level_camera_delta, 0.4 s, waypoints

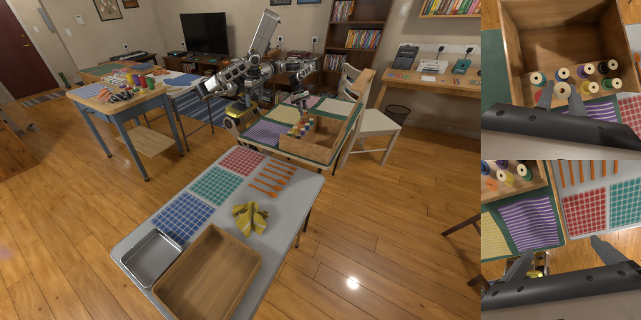R 48 446 1044, 0 100 0, -58 0 -81, 110. L 349 577 1115, 27 86 -43, -85 0 -53, 27. Base. Camera 728, -4 63 77, 100 7 0

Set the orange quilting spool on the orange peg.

R500500500 L477531490500500500473
